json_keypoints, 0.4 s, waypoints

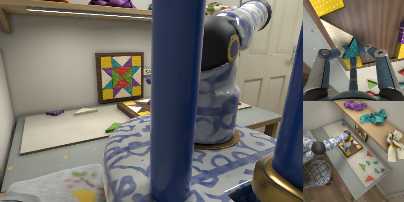R 490 -203 55, 0 0 -100, 71 -71 1, 29, tips 0 -23 146, 20 11 146, -19 11 146. Base. Camera -238 275 339, 84 -45 -29, -47 -88 2
{"arm": {"points": [489.7, -202.2, 174.7, 472.7, -185.3, 54.6, 507.4, -220.1, 54.9], "thumb": [0.0, -23.0, 146.5], "index": [19.8, 11.1, 146.5], "middle": [-19.2, 10.8, 146.2]}, "base": [0.0, 0.0, 0.000]}

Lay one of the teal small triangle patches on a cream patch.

{"arm": {"points": [489.8, -203.2, 174.7, 473.1, -186.9, 54.6, 507.3, -220.7, 54.9], "thumb": [0.0, -23.1, 146.4], "middle": [-19.2, 11.3, 146.2]}, "base": [-0.1, -0.1, 0.001]}
